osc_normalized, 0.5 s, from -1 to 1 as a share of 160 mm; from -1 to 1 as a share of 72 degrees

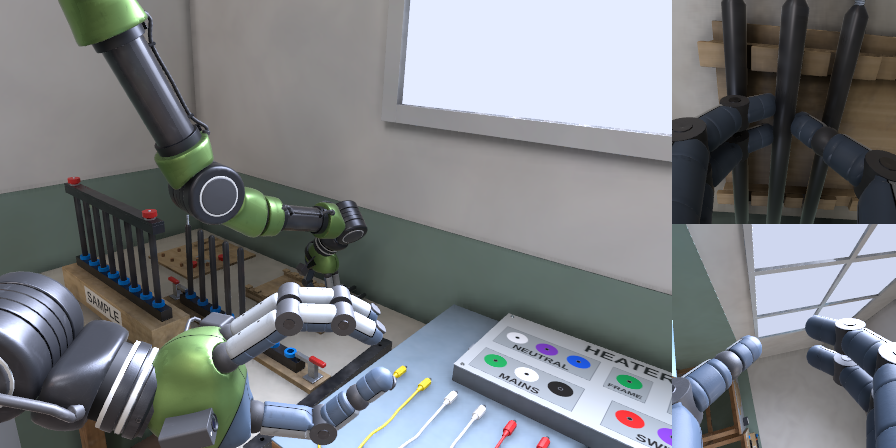R 405 -220 422, 97 0 25, -25 0 97, 30, tips 0 -24 146, 12 23 147, -12 23 147. L 419 543 42, 0 0 -100, -71 71 0, 8, tips 0 12 143, 12 -12 146, -12 -12 146. Base. Camera 357 -504 619, 8 94 -34, 100 -8 3

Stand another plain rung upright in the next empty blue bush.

[-0.001, 0.000, 0.000, 0.000, 0.000, 0.000, 0.52, 0.000, 0.000, 0.000, 0.000, 0.000, 0.000, 0.000, 0.000, 0.000, -0.117, -0.147, 0.245, 0.005, 0.207, -0.145, 1.00, 0.000, -0.001, 0.006, 0.000, 0.007, -0.007, 0.000, 0.006, -0.004, 0.000, 0.000, 0.000]
